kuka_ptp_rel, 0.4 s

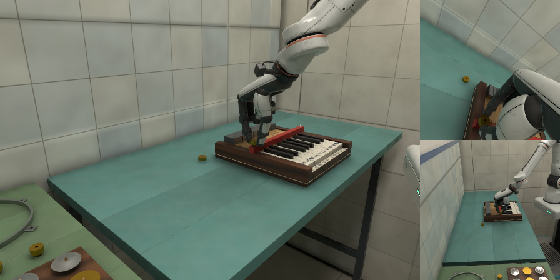R joints -8 5 132 -73 33 88, 561 -15 94, 1 -3 -100, 82 -57 3, 9, tips 19 43 177, 25 82 179, 9 64 98, -14 60 88, -31 57 80. Torso joints 486. Base. Camera 346 758 350, 39 -86 -31, -91 -41 -1

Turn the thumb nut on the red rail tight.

GRIP(15.9)
SET_thumb({thumb_x -5.8, thumb_y -21.9, thumb_z 3.7})
SET_index({index_x -2.5, index_y 21.5, index_z 5.0})
